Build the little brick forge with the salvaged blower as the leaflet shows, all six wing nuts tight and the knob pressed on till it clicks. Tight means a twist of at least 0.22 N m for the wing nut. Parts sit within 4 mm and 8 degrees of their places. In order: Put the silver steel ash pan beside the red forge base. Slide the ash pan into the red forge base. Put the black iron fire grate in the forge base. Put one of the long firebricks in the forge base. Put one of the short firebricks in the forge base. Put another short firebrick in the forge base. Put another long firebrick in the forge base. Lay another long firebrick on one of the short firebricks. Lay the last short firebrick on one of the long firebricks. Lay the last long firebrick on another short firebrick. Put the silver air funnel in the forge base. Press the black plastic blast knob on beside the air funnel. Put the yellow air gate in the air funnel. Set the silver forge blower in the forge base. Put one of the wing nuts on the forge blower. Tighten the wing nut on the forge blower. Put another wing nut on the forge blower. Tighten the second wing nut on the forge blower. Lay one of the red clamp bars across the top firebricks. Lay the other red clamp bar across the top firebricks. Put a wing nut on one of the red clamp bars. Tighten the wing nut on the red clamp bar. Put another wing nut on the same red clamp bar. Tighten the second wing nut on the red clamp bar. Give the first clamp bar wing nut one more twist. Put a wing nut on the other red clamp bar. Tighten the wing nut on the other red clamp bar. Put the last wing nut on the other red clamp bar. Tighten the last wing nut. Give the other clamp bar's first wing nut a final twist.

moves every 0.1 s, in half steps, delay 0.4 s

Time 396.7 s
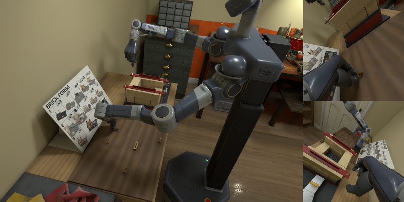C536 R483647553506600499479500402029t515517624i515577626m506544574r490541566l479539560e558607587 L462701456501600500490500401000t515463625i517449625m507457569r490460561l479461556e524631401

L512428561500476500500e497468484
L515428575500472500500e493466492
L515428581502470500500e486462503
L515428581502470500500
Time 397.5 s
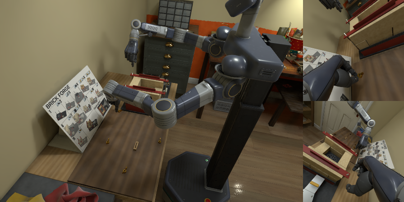C536 R483647553506600499479500402029t515517624i515577626m506544574r490541566l479539560e558607587 L465679475500600500515500401000t515463625i517449625m507456567r490459559l479459553e522621397

L515428579500470500500
L515444571500472500500
L512472555502478500500
L508492536502486500500e494478532
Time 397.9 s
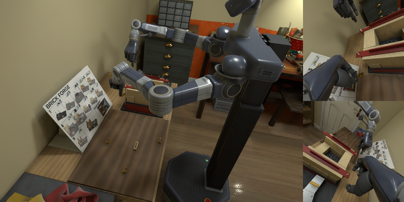C536 R483647553506600499479500402029t515517624i515577626m506544574r490541566l479539560e558607587 L467664493500600500536500407000t515463625i517449625m507456567r490459559l479459553e518609402

L503496514e497486518
Le498502506
hold
hold
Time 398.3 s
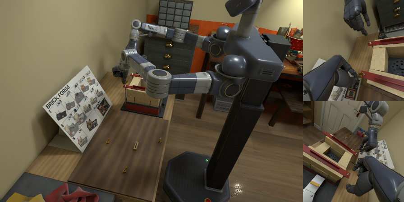C536 R483647553506600499479500402029t515517624i515577626m506544574r490541566l479539560e558607587 L470654507501600500553500415000t515463625i517449625m507456567r490459559l479459553e514598412

L504502502494498502500
L504504506488498503500
L502504504
L502506500496500500500
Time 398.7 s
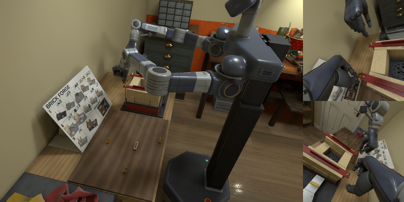C536 R483647553506600499479500402029t515517624i515577626m506544574r490541566l479539560e558607587 L470654508500600500554500416000t515463625i517449625m507456567r490459559l479459553e514596414

L504508498
L504508498
L502510498
L502510498
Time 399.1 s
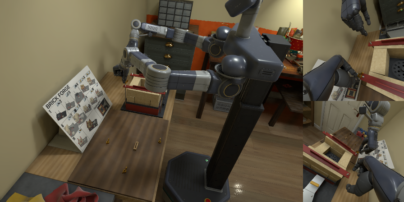C536 R483647553506600499479500402029t515517624i515577626m506544574r490541566l479539560e558607587 L470655509499600495555496416000t515463625i517449625m507456567r490459559l479459553e514595417

L502508498
L502506498
L502506498
L502506498
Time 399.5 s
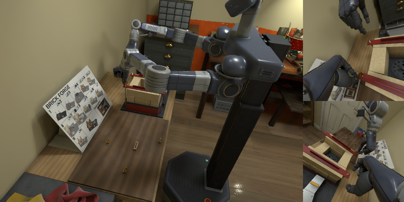C536 R483647553506600499479500402029t515517624i515577626m506544574r490541566l479539560e558607587 L470658509499600494555495416000t515463625i517449625m507456567r490459559l479459553e513596417

hold
hold
hold
Lt501495499i500502500
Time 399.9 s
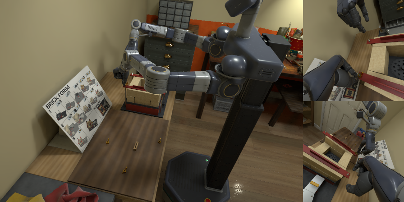C536 R483647553506600499479500402029t515517624i515577626m506544574r490541566l479539560e558607587 L470659509499600494555496416000t515463625i517449625m507456567r490459559l479459553e513597417

Lt500499500i500499500
Lt500502500i500499500
Lt500503500i500498501
L502500498t500504500i499497501
Lt500507499i499491500m500500502r500500502l500500501
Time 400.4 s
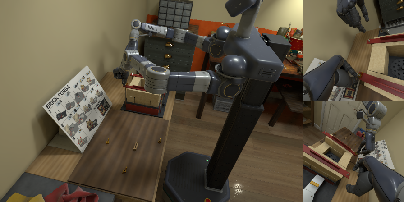C536 R483647553506600499479500402029t515517624i515577626m506544574r490541566l479539560e558607587 L470659509499600494555496416000t515463625i517448626m507456567r490459559l479459553e513597418

Lt500513499i498486499m500501504r500501503
Lt500519499i499479499m500501505r500502503l500501502
Lt500514500m500501504r500501503
Lt500507500m500500502l500500502
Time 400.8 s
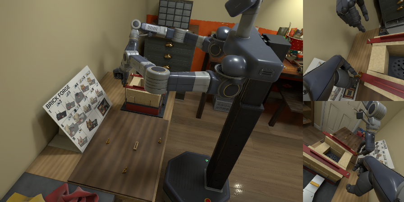C536 R483647553506600499479500402029t515517624i515577626m506544574r490541566l479539560e558607587 L470660509499600494555495416001t515466626i516445627m507456567r490459559l479459553e513597417

Lt500501500m500500502r500500502l500500502
Lr500500502
Ll500500502
Lr500499501
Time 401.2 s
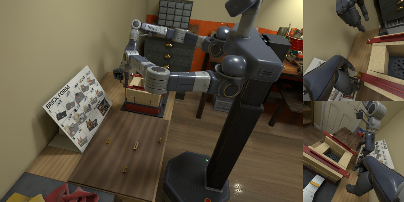C536 R483647553506600499479500402029t515517624i515577626m506544574r490541566l479539560e558607587 L470660509499600494555496416028t515484625i515425626m507457572r490461563l478460555e513597417

Lr500499501
Ll501501502
Ll501501501
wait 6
L506500504
L507500512
L503500516
L499500514
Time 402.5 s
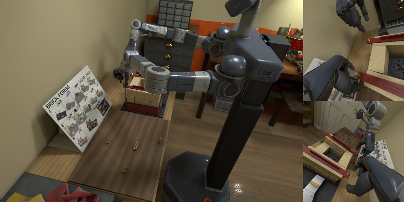C536 R483647553506600499479500402029t515517624i515577626m506544574r490541566l479539560e558607587 L470660509499600494555496416029t515484625i515423626m507457574r490460566l479461559e513597417

L493500509
L488500501
L490498499
L492498503
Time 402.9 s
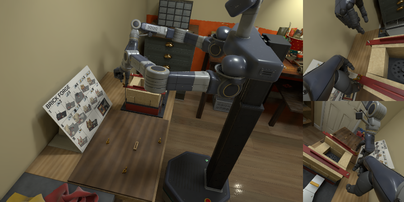C536 R483647553506600499479500402029t515517624i515577626m506544574r490541566l479539560e558607587 L470660512499600494555495416029t515484625i515423626m507457574r490460566l479461559e513597419

L492498505
L494498504
L496498506
L497498508t500498500e499498516
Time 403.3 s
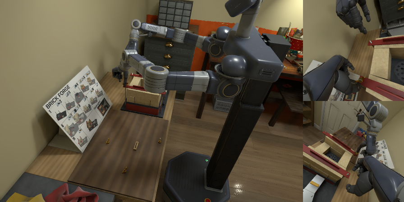C536 R483647553506600499479500402029t515517624i515577626m506544574r490541566l479539560e558607587 L468660513499600494555495416029t515484625i515423626m507457574r490460566l479461559e513598421

L497500510t500496499
L497498510t500494499
L499498514t500493499
L503498516t500492500
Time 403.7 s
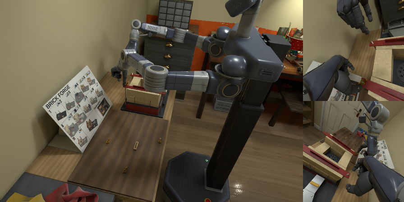C536 R483647553506600499479500402029t515517624i515577626m506544574r490541566l479539560e558607587 L466660514500600494555495416032t515487625i515423626m507457574r490460566l479461559e512599423

L507498516
L511498515t502492500
L515498513t503492499
L517498511t504493499
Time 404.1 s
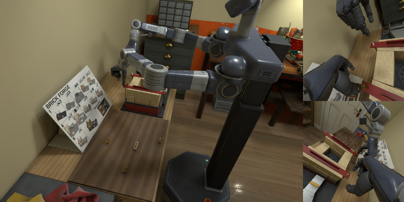C536 R483647553506600499479500402029t515517624i515577626m506544574r490541566l479539560e558607587 L465660516499600494555495416032t513487624i515423626m507457574r490460566l479461559e512599426

L519498509t506495500
L520498507t506497500
L520498503t507499500
L520498499t507502500
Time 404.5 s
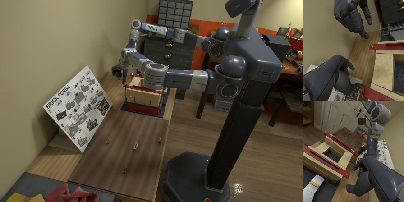C536 R483647553506600499479500402029t515517624i515577626m506544574r490541566l479539560e558607587 L467660519499600494555495416027t511482624i515423626m507457574r490460566l479461559e512599428

L520500493t506504501
L517500489t504506501
L513500487t503507501
L511500485t501507501e501496488
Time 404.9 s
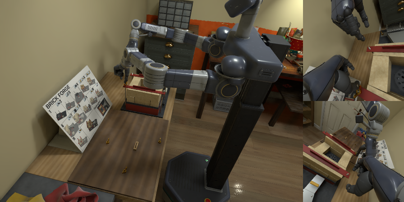C536 R483647553506600499479500402029t515517624i515577626m506544574r490541566l479539560e558607587 L469660520499600494555496416021t515476623i515423626m507457574r490460566l479461559e512598428

L509500483t500507501e501494488
L505500482t498507501
L501500482t497507500
L497498484t496506500
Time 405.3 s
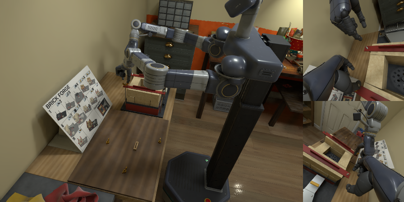C536 R483647553506600499479500402029t515517624i515577626m506544574r490541566l479539560e558607587 L472660518499600494555496416024t519479624i515423626m507457574r490460566l479461559e512598426

L493498484t495504500
L491498485t495503500
L489498487t495501500
L489500491
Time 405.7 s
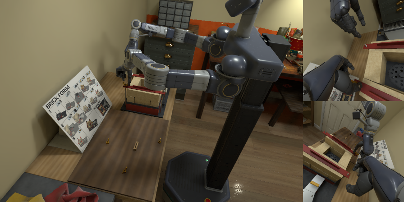C536 R483647553506600498479500402029t515517624i515577626m506544574r490541566l479539560e558607587 L473660515499600494555495416029t519484625i515423626m507457574r490460566l479461559e513596423

L488500495t495500499
L488498497t495499499
L488498499t495498499
L488498503
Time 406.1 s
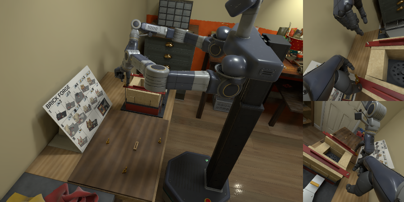C536 R483647553506600499479500402029t515517624i515577626m506544574r490541566l479539560e558607587 L471660513499600494555496417031t517486625i515423626m507457574r490460566l479461559e513597421

L488498507t496496500
L491498509t496495500
L495498510t497494500
L497498512
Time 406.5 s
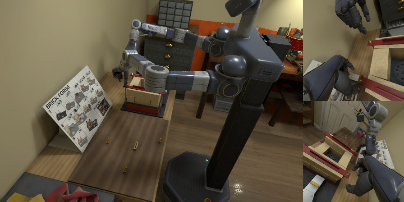C536 R483647553506600499479500402029t515517624i515577626m506544574r490541566l479539560e558607587 L468660513499600494555495417032t515487624i515423626m507457574r490460566l479461559e513598422

L499498508t500493500
hold
Lt502493500
Lt503494499
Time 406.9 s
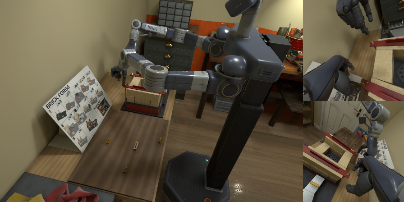C536 R483647553506600499479500402029t515517624i515577626m506544574r490541566l479539560e558607587 L466660515500600494555495417032t512487624i515423626m507457574r490460566l479461559e512599424

hold
Lt504495499
hold
hold
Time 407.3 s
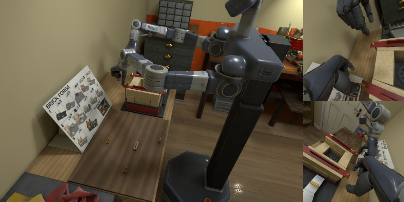C536 R483647553506600499479500402029t515517624i515577626m506544574r490541566l479539560e558607587 L465660516499600494555495416029t512484625i515423626m507457574r490460566l479461559e512599426

Lt503497500
Lt503497500
L504498506
L505498512t503497500
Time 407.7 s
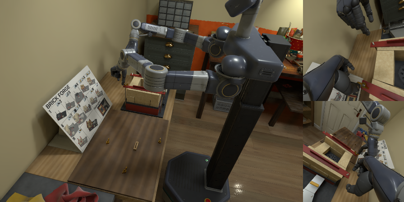C536 R483647553506600499479500402029t515517624i515577626m506544574r490541566l479539560e558607587 L465660515499600494555496416027t514482624i515423626m507457574r490460566l479461559e512599425

L507500514e499496518
L509500513
L513498513t504497500
L517498513
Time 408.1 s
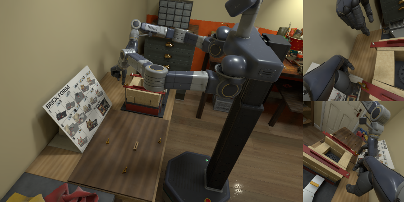C536 R483647553506600499479500402029t515517624i515577626m506544574r490541566l479539560e558607587 L465660516499600494555496416027t514482624i515423626m507457574r490460566l479461559e512600426

L519498511t505498500
L520498507
L520500503t505500500
L520500499t505502500
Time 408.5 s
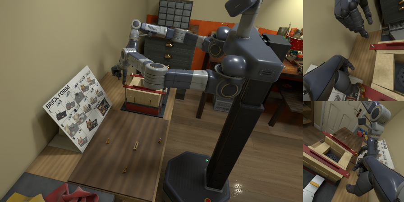C536 R483647553506600499479500402029t515517624i515577626m506544574r490541566l479539560e558607587 L466660519499600494555496416027t514482624i515423626m507457574r490460566l479461559e512599428

L520500495
L519500491t503504501
L515500487500500500500t502505501
L513500485t501506501
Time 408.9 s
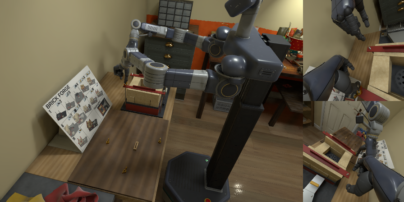C536 R483647553506600499479500402029t515517624i515577626m506544574r490541566l479539560e558607587 L469660520499600494554496416024t515479624i515423626m507457574r490460566l479461559e512598428

L509502483t500507501
L507500484
L501500482t498507500
L499500482
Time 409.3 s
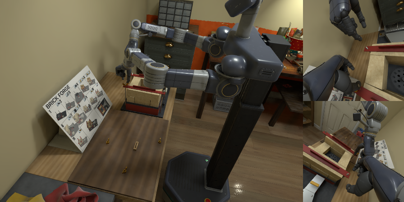C536 R483647553506600499479500402029t515517624i515577626m506544574r490541566l479539560e558607587 L472660519499600494554496416024t518479624i515423626m507457574r490460566l479461559e512597426

L497500482t497505500
L493498484t496503500
L491498487
L489498489t495501500e500500500
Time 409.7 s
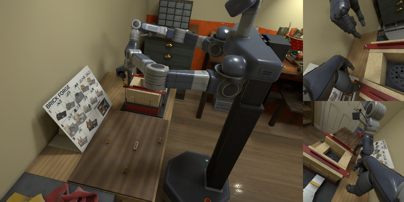C536 R483647553506600498479500402029t515517624i515577626m506544574r490541566l479539560e558607587 L473661516499600494555496416029t519484625i515423626m507457574r490460566l479461559e513597423

L487498493t495500499
L486498495t495500499
L488498499t495499499
L488498503t495498500
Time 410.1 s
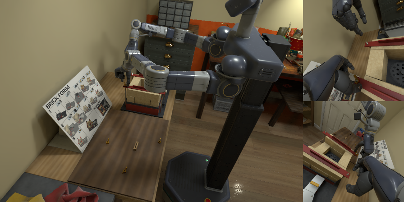C536 R483647553506600499479500402029t515517624i515577626m506544574r490541566l479539560e558607587 L471661513499600494555496416031t518486625i515423626m507457574r490460566l479461559e513598421

L488498505t495496500
L488498507
L493498511t497494500
L497498512t499494499
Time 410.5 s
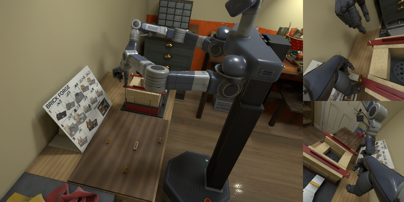C536 R483647553506600499479500402029t515517624i515577626m506544574r490541566l479539560e558607587 L468661513499600494555496416032t515487624i515423626m507457574r490460566l479461559e513598421

L499498514t500493499
L501498514t501493499
L505498514t502493500
L509498513t503493500
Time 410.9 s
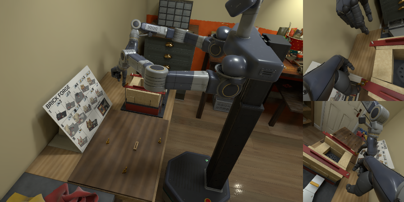C536 R483647553506600499479500402029t515517624i515577626m506544574r490541566l479539560e558607587 L466661515499600494555496416032t512487625i515423626m507457574r490460566l479461559e512599424

L513498513t504493500
L515500513
L517500511t505495500
L521498509t505497500
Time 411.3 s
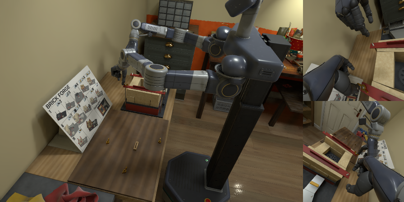C536 R483647553506600499479500402029t515517624i515577626m506544574r490541566l479539560e558607587 L465661517499600494555496416029t511484624i515423626m507457574r490460566l479461559e512599427

L522498505t506498500e500494502
L522500501t506500500e500494500
L522500497t506502500e500494498
L520500495t505504501
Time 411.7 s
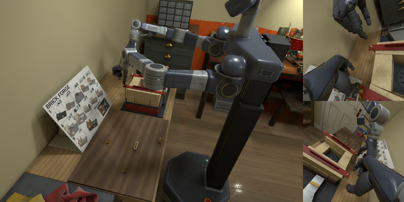C536 R483647553506600499479500402029t515517624i515577626m506544574r490541566l479539560e558607587 L467661519499600494555496416025t512480624i515423626m507457574r490460566l479461559e512599428

L516500493t505506501
Lt503507501
Lt502507501
Lt500507500
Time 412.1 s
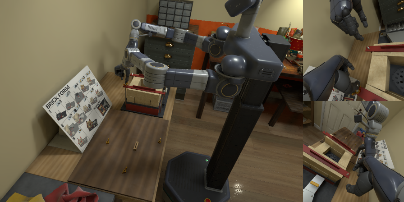C536 R483647553506600499479500402029t515517624i515577626m506544574r490541566l479539560e558607587 L471660520499600494554496416022t515477623i515423626m507457574r490460566l479461559e512597427

Lt500507500
Lt499507500
hold
Lt498506500
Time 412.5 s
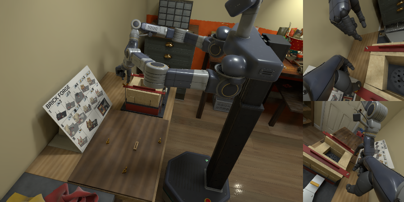C536 R483647553506600499479500402029t515517624i515577626m506544574r490541566l479539560e558607587 L472661519499600494554496416025t518480624i515423626m507457574r490460566l479461559e512597426

hold
hold
Lt498504501
hold
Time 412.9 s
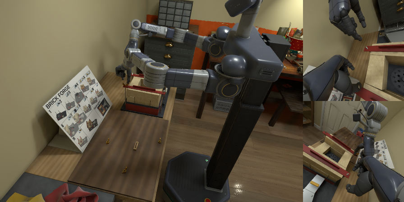C536 R483647553506600499479500402029t515517624i515577626m506544574r490541566l479539560e558607587 L472661519499600494555496416028t517483624i515423626m507457574r490460566l479461559e512597426

hold
Lt498502500
L502500496
L505500492
